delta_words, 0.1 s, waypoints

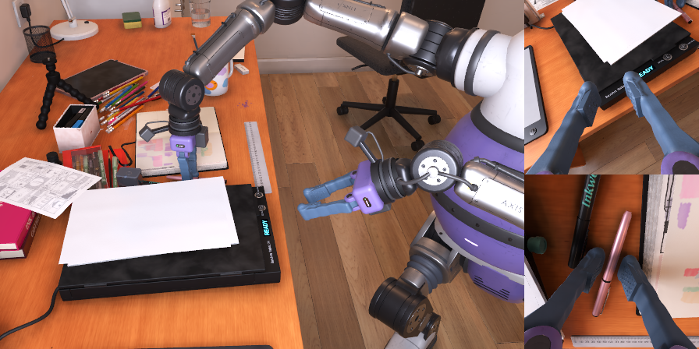R -159 680 956, 0 100 0, 14 0 99, 17. L 82 540 683, -83 51 23, 27 0 96, 28. Camera 694, 0 58 82, 100 0 0

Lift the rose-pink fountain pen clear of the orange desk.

R right 1 down 5 tipaway 0 close 1 L left 1 down 1 tipaway 0
